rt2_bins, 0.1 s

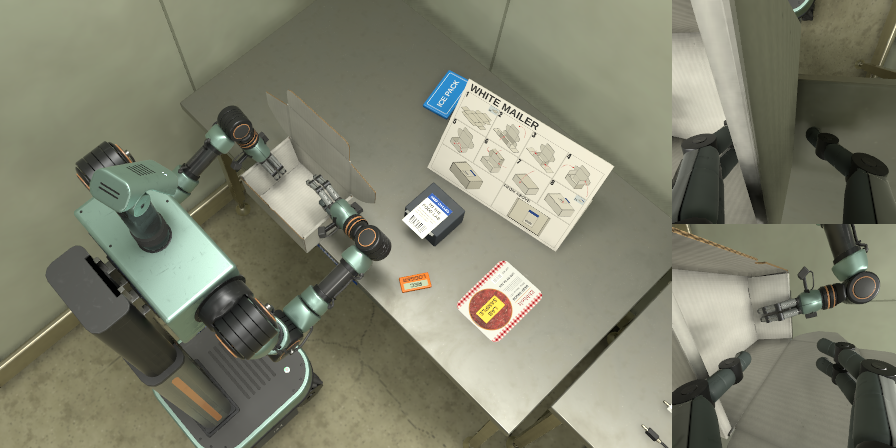R 459 11 951, 7 94 -33, 2 33 94, 72, tips 0 -45 146, 12 44 147, -12 44 147. L 449 210 834, 19 -22 -96, 4 98 -22, 48, tips 0 33 145, 12 -33 147, -12 -32 147. Base. Camera -24 -678 2672, 24 32 -92, 74 -67 -4

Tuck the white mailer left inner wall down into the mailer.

0 128 128 128 128 128 128 91 128 128 128 128 128 128 128 128 128 128 130 128 126 128 128 161 128 128 128 128 128 128 128 128 128 128 128 128
